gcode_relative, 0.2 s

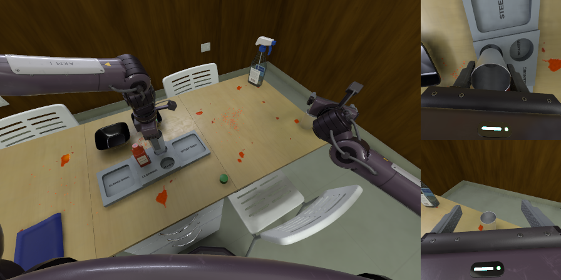R 619 -391 221, 83 -47 -29, -50 -87 0, 110. L 526 225 92, 0 0 -100, -95 -32 0, 57. Base. Camera 132 3 611, 61 3 -79, 4 -100 0

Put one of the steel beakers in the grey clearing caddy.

T1 G91 G1 X-0.3 Y0.0 Z0.2
T2 G91 G1 X0.8 Y1.0 Z-1.3 A0.0 B0.0 C0.0 S46.9
